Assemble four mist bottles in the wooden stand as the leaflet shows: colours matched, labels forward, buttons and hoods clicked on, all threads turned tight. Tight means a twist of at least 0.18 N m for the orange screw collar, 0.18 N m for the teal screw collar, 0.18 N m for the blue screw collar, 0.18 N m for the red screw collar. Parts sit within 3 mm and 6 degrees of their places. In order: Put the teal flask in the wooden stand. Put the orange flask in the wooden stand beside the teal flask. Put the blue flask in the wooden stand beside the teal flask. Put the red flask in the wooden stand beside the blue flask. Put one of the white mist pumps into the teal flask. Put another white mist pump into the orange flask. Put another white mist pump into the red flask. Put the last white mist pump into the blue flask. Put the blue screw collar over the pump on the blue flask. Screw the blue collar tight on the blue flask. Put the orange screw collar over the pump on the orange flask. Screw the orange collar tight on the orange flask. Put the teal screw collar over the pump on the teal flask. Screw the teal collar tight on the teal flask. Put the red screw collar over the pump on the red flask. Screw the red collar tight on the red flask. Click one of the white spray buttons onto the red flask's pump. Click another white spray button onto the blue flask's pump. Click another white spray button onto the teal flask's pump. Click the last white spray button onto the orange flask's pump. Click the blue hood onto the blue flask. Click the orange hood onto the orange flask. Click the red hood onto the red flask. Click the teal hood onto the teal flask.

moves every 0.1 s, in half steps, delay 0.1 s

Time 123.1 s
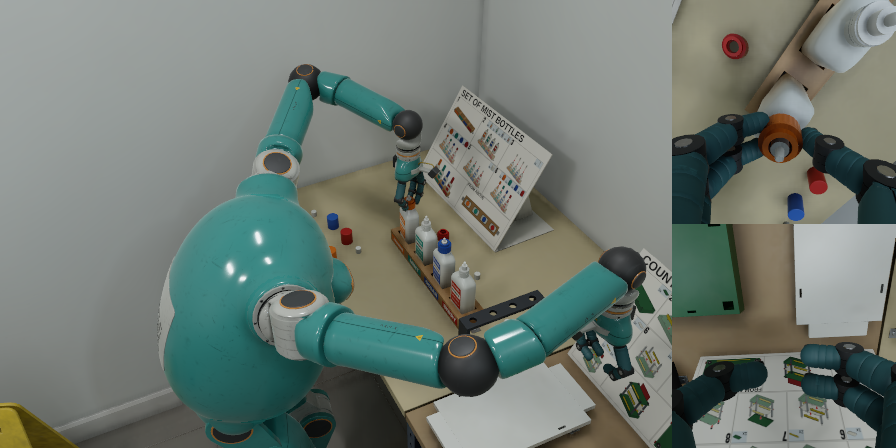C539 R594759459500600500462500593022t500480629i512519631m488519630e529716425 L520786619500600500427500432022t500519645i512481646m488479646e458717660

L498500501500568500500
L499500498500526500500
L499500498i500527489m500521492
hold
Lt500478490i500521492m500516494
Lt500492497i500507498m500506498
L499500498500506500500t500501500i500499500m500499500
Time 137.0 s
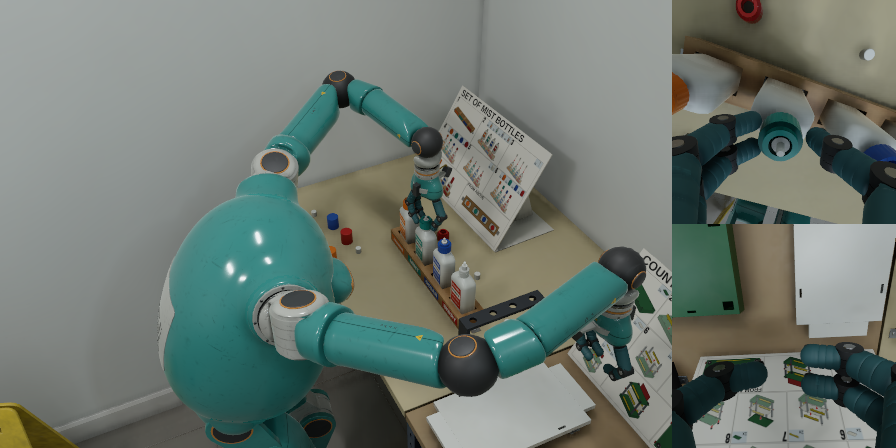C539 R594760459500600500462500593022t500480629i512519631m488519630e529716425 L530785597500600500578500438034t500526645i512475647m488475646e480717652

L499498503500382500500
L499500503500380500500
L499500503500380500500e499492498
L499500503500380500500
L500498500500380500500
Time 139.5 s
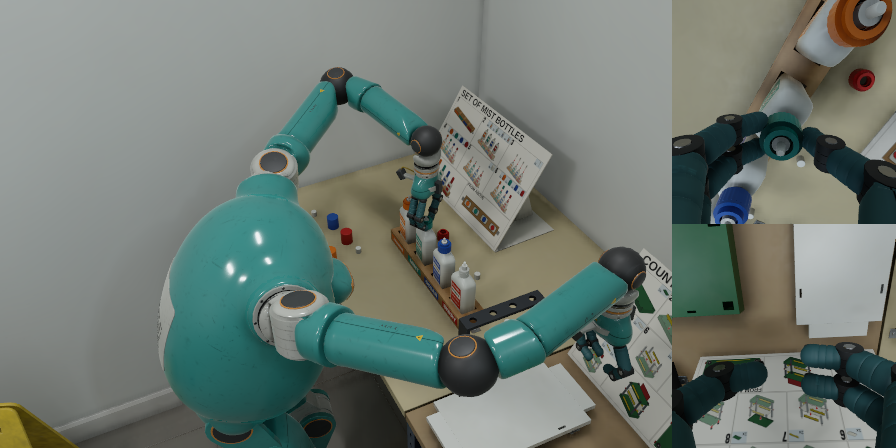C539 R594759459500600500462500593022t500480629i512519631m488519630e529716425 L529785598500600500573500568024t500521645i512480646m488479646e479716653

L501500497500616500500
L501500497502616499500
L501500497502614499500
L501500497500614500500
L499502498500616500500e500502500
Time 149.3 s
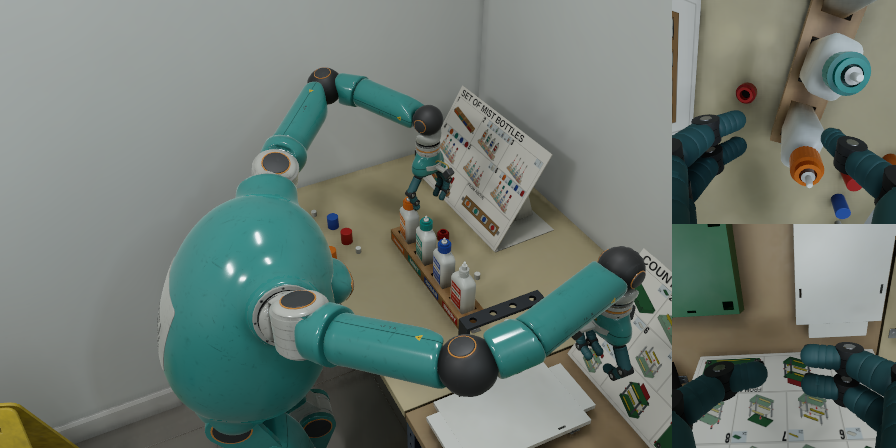C539 R594759459500600500462500593022t500480629i512519631m488519630e529716425 L534783618500600500428500431058t500538645i512463647m488463647e471719657

L552548540500434500500
L535562525502436499500e525520492
L520576512502436499500e519522495
L510582505501438497500e516528496
L503572501499450498500e510526498
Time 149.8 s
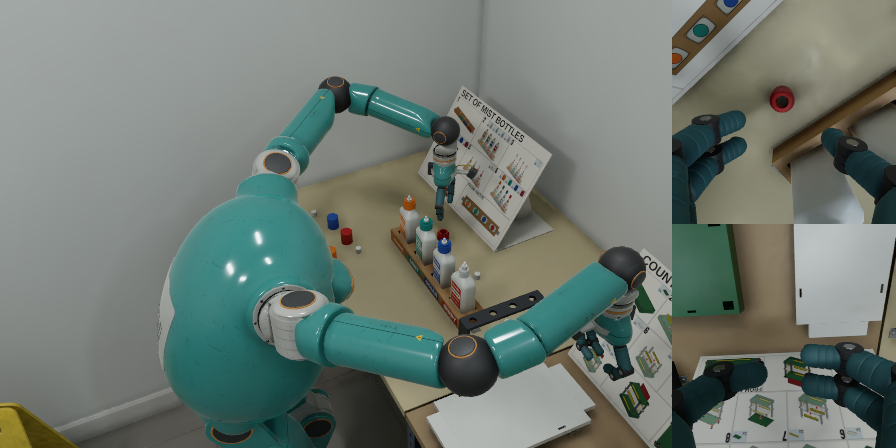C539 R594760459500600500462500593022t500480629i512519631m488519630e529716425 L543801625499600500481500402058t500538645i512463647m488463647e477726655

L502546499499466498500
L500526500500484500500
hold
hold
hold
L500518500t500495500i500505500m500505500
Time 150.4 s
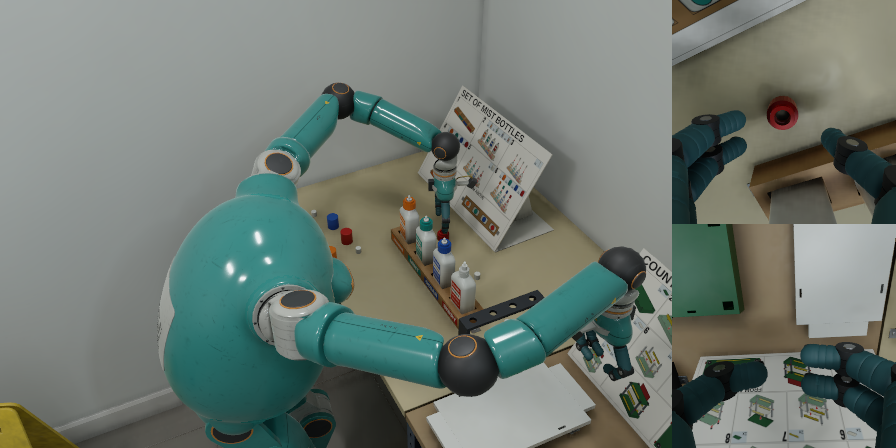C539 R594759459500600500462500593022t500480629i512519631m488519630e529716425 L543807625500600500496500400058t500538645i512463647m488463647e478728655

L499536498
L499544498t500495500i500505500m500505500
L500540500t500495500i500505500m500506500
L498534501t500495500i500505500m500506500
L500526500t500495500i500505500m500506500
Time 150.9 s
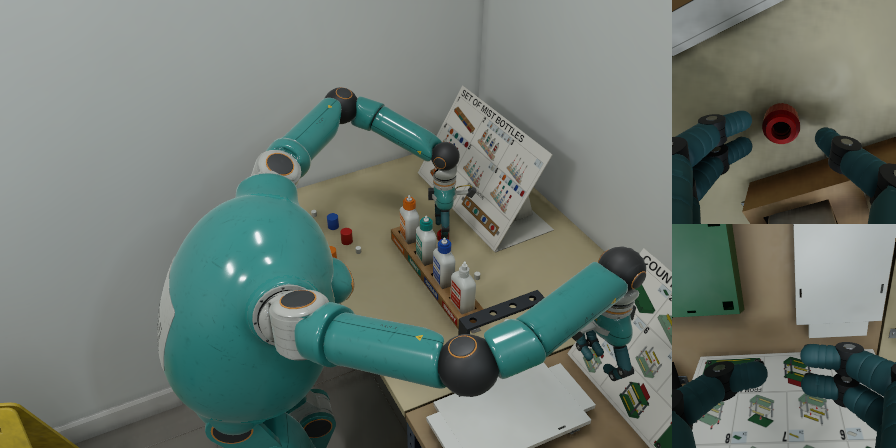C539 R594759459500600500462500593022t500480629i512519631m488519630e529716425 L543816624500600500496500400046t500532646i512469647m488469647e480733654

L500518500t500495500i500505500m500506500
L500510500t500495500i500505500m500506500
Lt500495500i500505500m500506500
Lt500495500i500505500m500506500
Lt500495500i500505500m500506500
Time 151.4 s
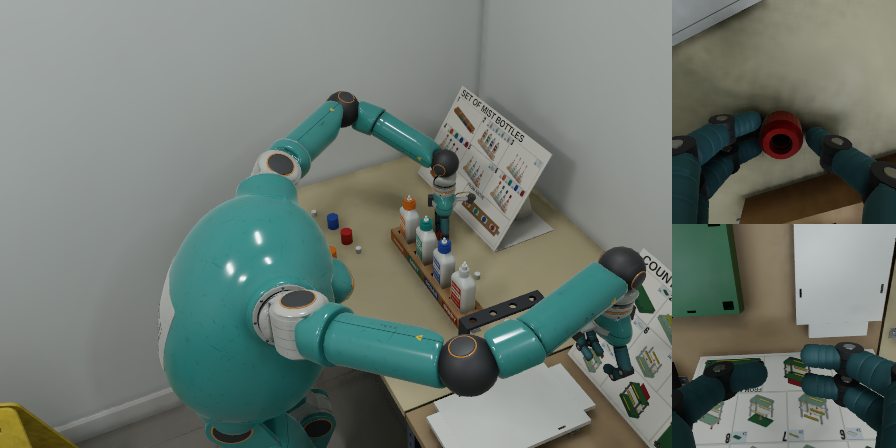C539 R594759459500600500462500593022t500480629i512519631m488519630e529716425 L543820624500600500496500400032t500525646i512475647m488477647e480734654

Lt500495500i500505500m500506500
L500496500500498500500t500500499i500502500m500501499
L500478500500496500500t500495498i500503499m500504498
L502454499500492500500t500491497i500506498m500507497
L502428495502480499500t500487496i500508497m500510497
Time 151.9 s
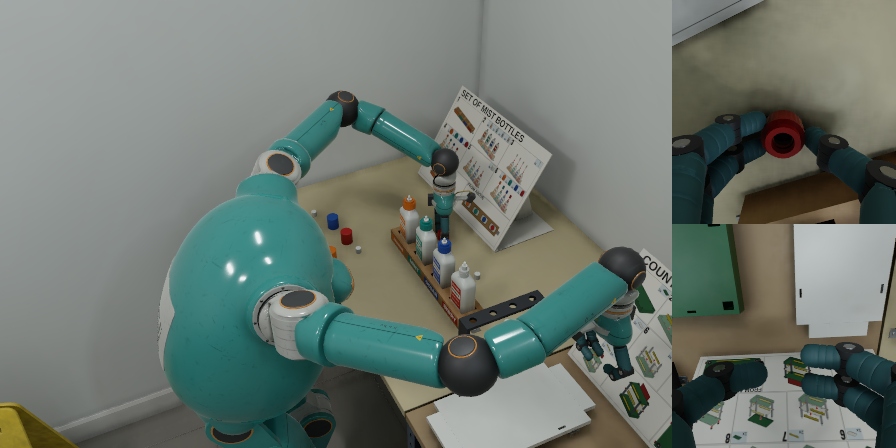C539 R594759459500600500462500593022t500480629i512519631m488519630e529716425 L543816624500600500498500400027t500523645i512479647m488480647e479732655

L504412488500468500500
L509404473500460500500
L514408458500456500500e516464487
L520424436501456502500e537470475
L526440419499458503500e551478465
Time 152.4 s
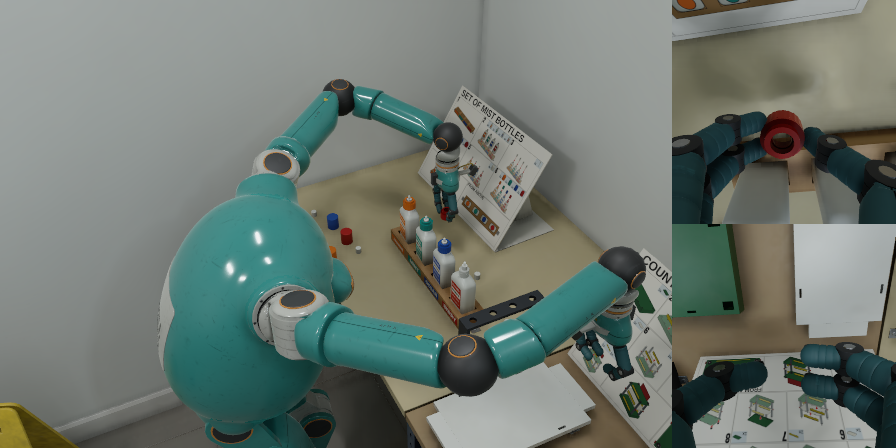C539 R594759459500600500462500593022t500480629i512519631m488519630e529716425 L545795619501600500527500404025t500522645i512479646m488481647e480724654

L529452409500458500500
L524460407500460500500
L518464403500460500500
L513460401500460500500
L504462400500460500500
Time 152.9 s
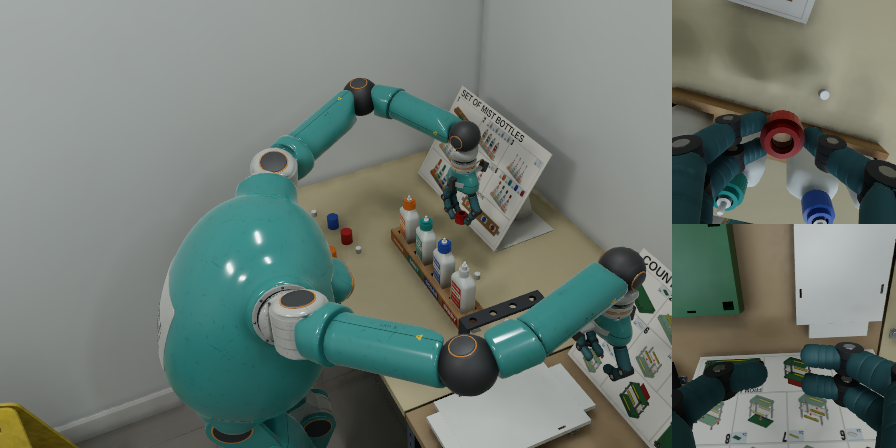C539 R594760459500600500462500593022t500480629i512519631m488519630e529716426 L551782595500600501562501421025t500522645i512479646m488481647e494720643

L498462400498460501500
L492462402498462501500e540472444
L487462404500462500500
L484468408500462500500
L482476415499462498500
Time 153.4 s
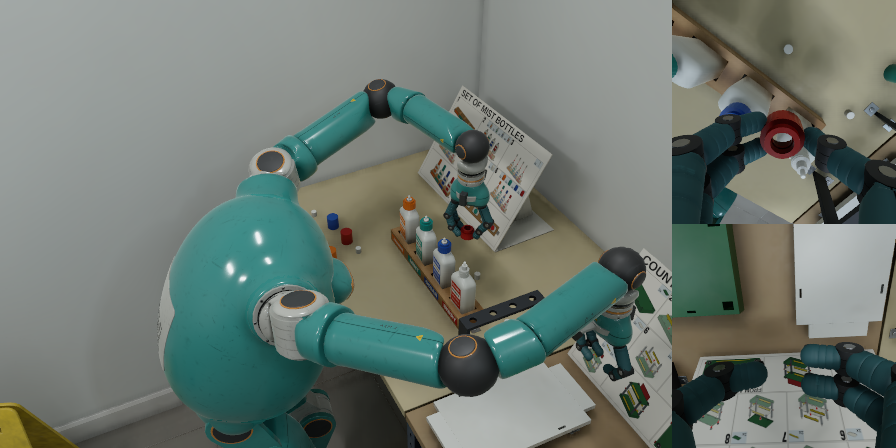C539 R594760459500600500462500593022t500480629i512519631m488519630e529716426 L550771568500600501586501448025t500522645i512479646m488481647e506713628

L486492437498468501500
L492506462498478501500
L496508484500488500500
hold
hold
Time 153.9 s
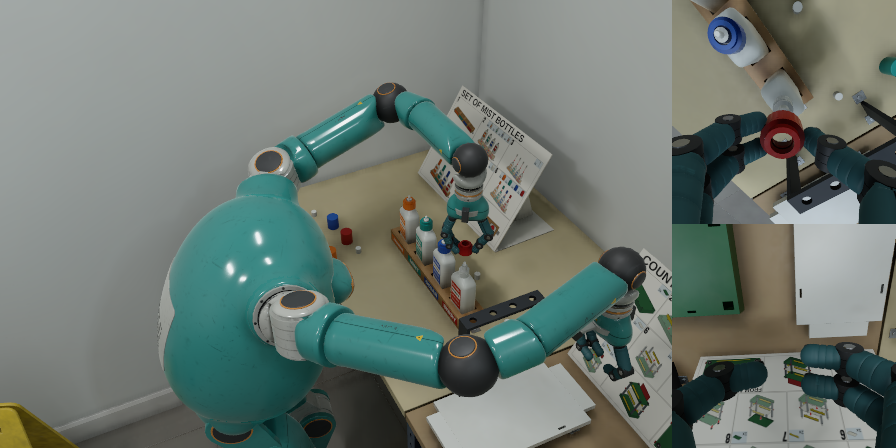C539 R594759459500600500462500593022t500480629i512519631m488519630e529716425 L547769554500600501596500471025t500522645i512479646m488481647e511711619

hold
L500516500
L499532498
L499544498
L499546498
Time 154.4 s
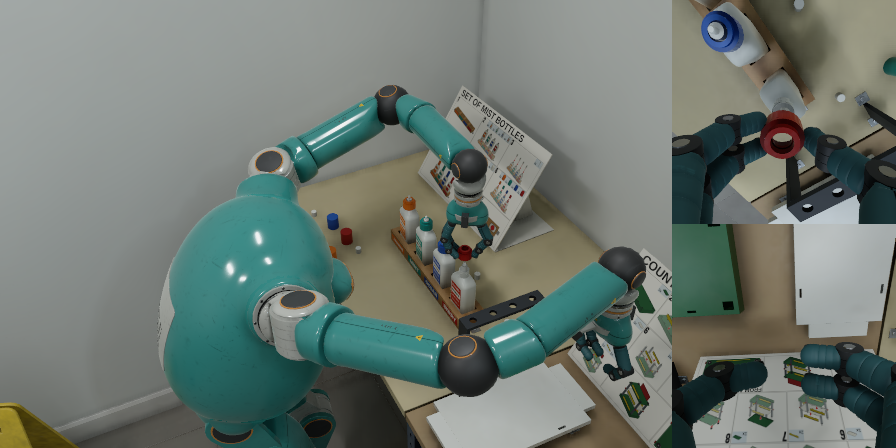C539 R594759459500600500462500593022t500480629i512519631m488519630e529716425 L547775553500600500596500471025t500522645i512479646m488481647e511714619

L500540500
L500528500
L500518500
L500512500500494500500
L500506500500460500500
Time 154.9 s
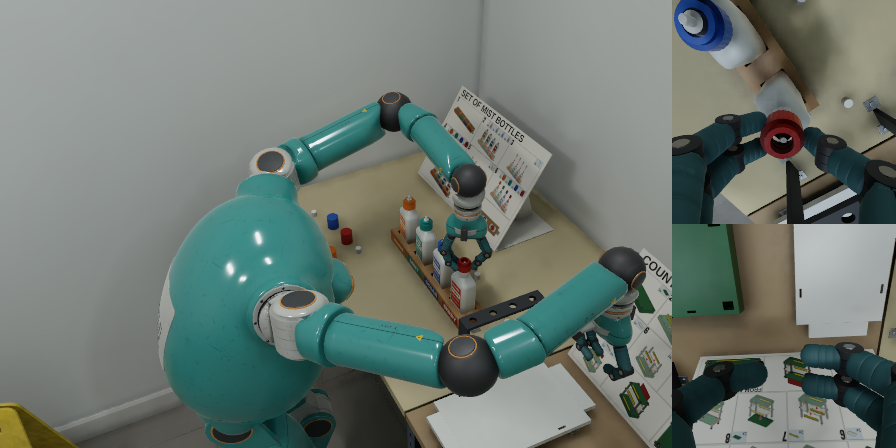C539 R594759459500600500462500593022t500480629i512519631m488519630e529716425 L547782553500600500596500471025t500522645i512479646m488481647e512717619

L501504502500426500500
L501502502500410500500e497486499
L501502502500408500500
L501502502500406500500
L501504502500406500500
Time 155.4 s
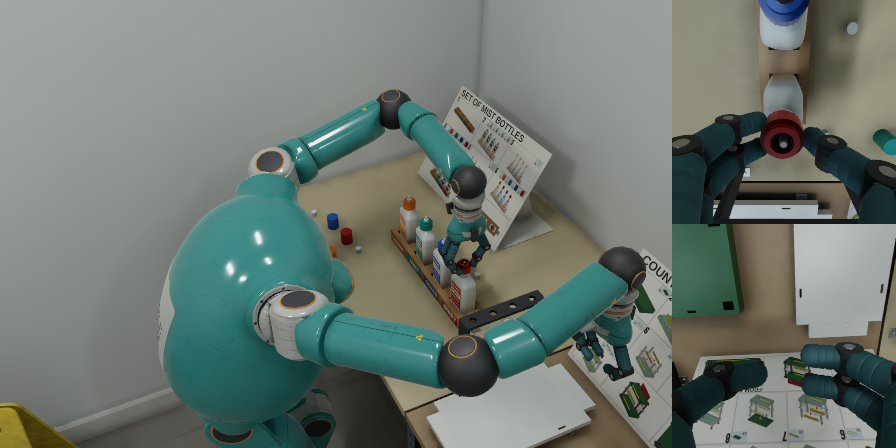C539 R594759459500600500462500593022t500480629i512519631m488519630e529716425 L547783554499600500587500549025t500522645i512479646m488481647e512715619

L501504502499408498500
L500504500499410498500
L500504500500426500500
L498508501500446500500
L500506500500472500500
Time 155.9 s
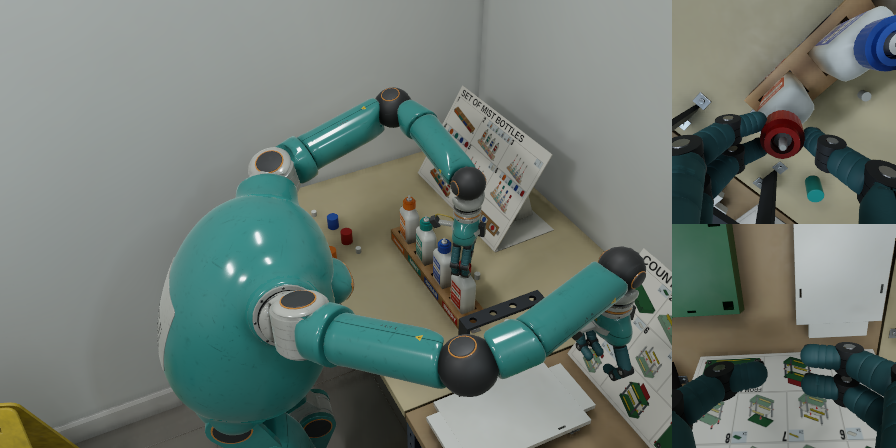C539 R594759459500600500462500593022t500480629i512519631m488519630e529716425 L547785554500600500533500594025t500522645i512479646m488481647e512714619

hold
hold
L500502500498520501500
L500502500500544500500t500488496i500509498e500500500
L500504500500576500500
